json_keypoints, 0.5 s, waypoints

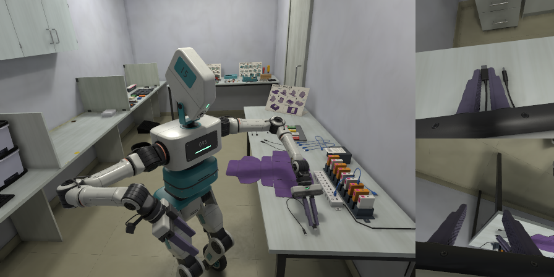R 427 -330 222, 33 47 -82, -82 57 0, 70. L 618 208 46, 53 -46 -72, -70 -71 -6, 15. Base. Camera 914 -693 860, -66 63 -40, 70 71 -6
{"right": {"points": [387.5, -386.3, 320.0, 464.2, -355.5, 222.0, 390.1, -304.1, 221.7]}, "left": {"points": [554.3, 262.8, 132.4, 605.5, 195.7, 45.4, 629.8, 220.4, 47.6]}, "base": [0.0, 0.0, 0.000]}

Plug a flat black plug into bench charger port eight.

{"right": {"points": [387.6, -386.3, 319.9, 464.2, -355.6, 221.9, 390.1, -304.1, 221.6]}, "left": {"points": [547.8, 243.4, 245.2, 606.1, 205.3, 147.0, 622.8, 212.1, 156.4]}, "base": [0.1, 0.0, 0.000]}
